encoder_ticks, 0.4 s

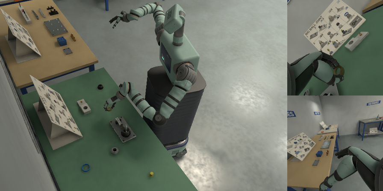R joints -40 84 62 144 -163 106 -67, 358 -460 1148, 78 9 -62, 1 -99 -13, 81, tips 13 -10 103, 18 89 104, 3 90 105. L joints 44 36 -48 112 44 -110 110, 515 132 894, 18 1 -98, -96 -23 -17, 26, tips 12 -19 104, 20 -58 105, 5 -59 105. Torso joints 269. Base. Camera 717 1206 2235, -25 -62 -74, -95 30 8
1592,3006,2749,3682,195,3260,1287,81,13,-10,103,18,89,104,3,90,105,2547,2463,1498,3318,2545,801,3303,26,12,-19,104,20,-58,105,5,-59,105,269,0,0,2048

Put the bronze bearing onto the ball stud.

1592,3006,2749,3680,195,3259,1286,81,13,-10,103,18,89,104,3,90,105,2478,2768,1550,3483,2548,1129,3107,12,14,-35,101,19,-50,103,5,-51,102,268,0,0,2048
